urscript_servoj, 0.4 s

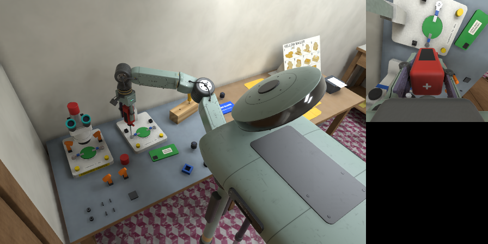R joints 20 111 -84 81 -69 99 -46, 736 227 195, 0 1 -100, -94 -35 0, 41. Torso joints 619. Base. Camera -162 492 1036, 60 -40 -69, -50 -86 6
servoj([0.3406, 1.9440, -1.4610, 1.4126, -1.2123, 1.7247, -0.8073])
rq_move(167)
set_torso([0.619])
set_base([0.000, 0.000, 0.0000])

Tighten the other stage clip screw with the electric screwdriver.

servoj([0.3832, 2.0136, -1.4049, 1.3366, -1.1667, 1.8212, -0.8570])
rq_move(187)
set_torso([0.620])
set_base([0.000, 0.000, -0.0002])
